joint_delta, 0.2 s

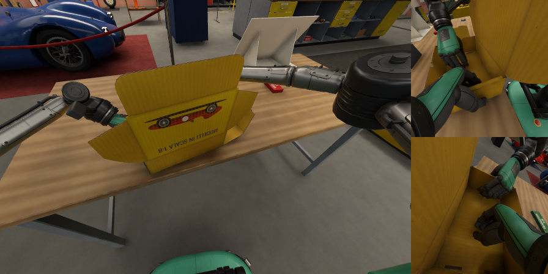R joints 108 25 -109 72 136 -65 -62, 532 -30 800, -18 -7 -98, -14 99 -5, 9, tips 15 35 125, 21 59 125, 4 59 125, -13 60 122, -27 61 110. L joints 69 48 -58 93 110 -78 -27, 466 112 813, -46 -15 -88, -31 95 0, 22, tips 15 -27 124, 21 -65 125, 4 -65 126, -12 -65 121, -28 -67 109. Torso joints 157. Base. Head -9 35. Camera 184 -13 1193, 65 -12 -75, -15 -99 3

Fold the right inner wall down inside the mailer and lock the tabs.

R495492498484501492496504t500500500i500499500m500507504r500500500l500500500 L488474489445528473489496t500496499i500500500m500500500r500501500l500501500 T498 B500500500
